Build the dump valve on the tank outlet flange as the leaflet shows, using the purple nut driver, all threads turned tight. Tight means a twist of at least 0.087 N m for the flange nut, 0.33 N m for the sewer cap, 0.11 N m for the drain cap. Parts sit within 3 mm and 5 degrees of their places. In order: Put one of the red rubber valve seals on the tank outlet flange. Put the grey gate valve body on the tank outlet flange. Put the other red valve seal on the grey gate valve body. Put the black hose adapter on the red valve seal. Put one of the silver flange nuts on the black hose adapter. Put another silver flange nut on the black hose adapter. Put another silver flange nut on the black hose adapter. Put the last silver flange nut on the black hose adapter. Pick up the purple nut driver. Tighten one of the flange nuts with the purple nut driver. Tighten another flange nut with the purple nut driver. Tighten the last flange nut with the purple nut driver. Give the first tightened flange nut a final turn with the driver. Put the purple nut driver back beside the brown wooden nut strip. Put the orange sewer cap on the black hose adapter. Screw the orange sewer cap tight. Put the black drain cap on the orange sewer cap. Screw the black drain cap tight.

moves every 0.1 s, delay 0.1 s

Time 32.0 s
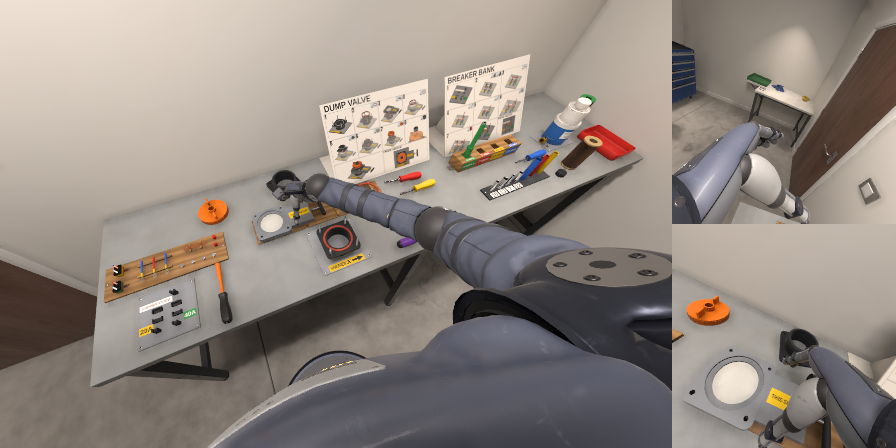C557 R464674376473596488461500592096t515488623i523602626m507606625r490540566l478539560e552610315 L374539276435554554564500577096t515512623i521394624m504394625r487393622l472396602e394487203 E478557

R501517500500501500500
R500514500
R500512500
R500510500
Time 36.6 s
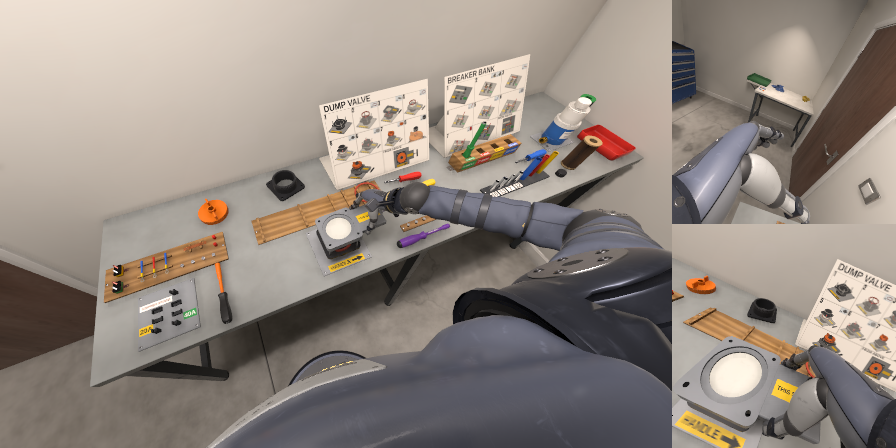C557 R520661358473596488462501592080t514499625i524596627m505592625r490542556l478542551e608591300 L374539276435554554564500577096t515512623i521394624m504394625r487393622l472396602e394487203 E478557

hold
hold
hold
R500501500499500502500
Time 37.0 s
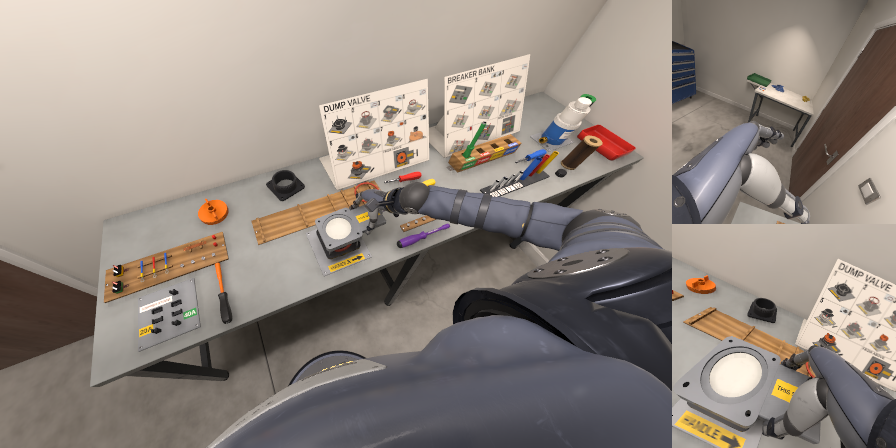C557 R520662358473596488462501592080t514499625i524596627m505592625r490542556l478542551e608592300 L374539276435554554564500577096t515512623i521394624m504394625r487393622l472396602e394487203 E478557

R500503500498500504500
R501505500498500505500
R501507500499500505500
R501508500
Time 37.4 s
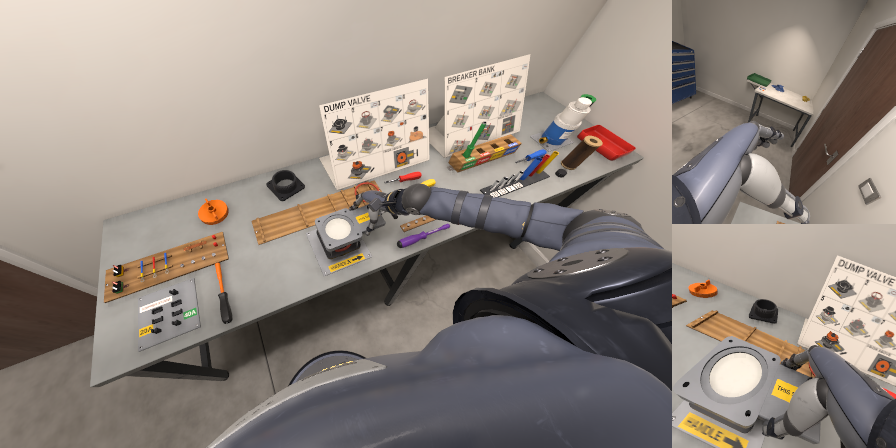C557 R520663358468594486462501592080t514499625i524596627m505592625r490542556l478542551e608591300 L374539276435554554564500577096t515512623i521394624m504394625r487393622l472396602e394487203 E478557

R500509499
R500510499
R500511499
R500511500
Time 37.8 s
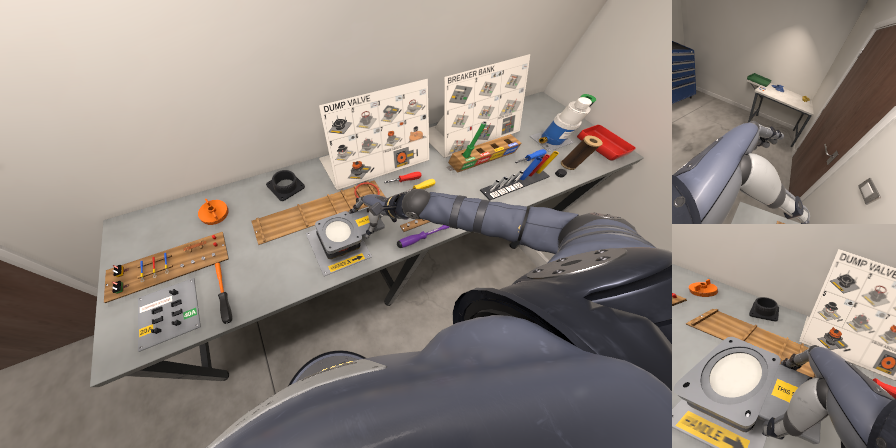C557 R520667358466593486461500592080t514499625i524596627m505592625r490542556l478542551e607593299 L374539276435554554564500577096t515512623i521394624m504394625r487393622l472396602e394487203 E478557

R500511500
R500511500
R500510500
R500506500
